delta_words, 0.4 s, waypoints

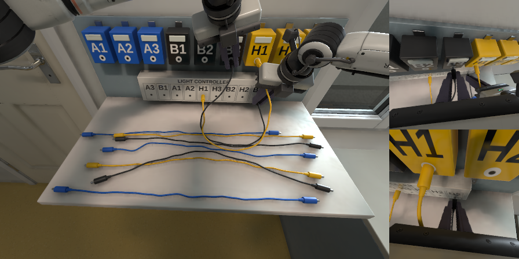R 216 346 462, -8 86 50, 99 12 -4, 12. L 104 216 465, 29 82 49, 95 -31 -5, 12. Base. Camera 407, 0 73 69, 100 0 0

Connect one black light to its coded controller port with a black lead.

R right 1 away 23 tipaway 2 close 12 L right 1 away 24 tipaway 2 ccw 1 close 12 B500500500
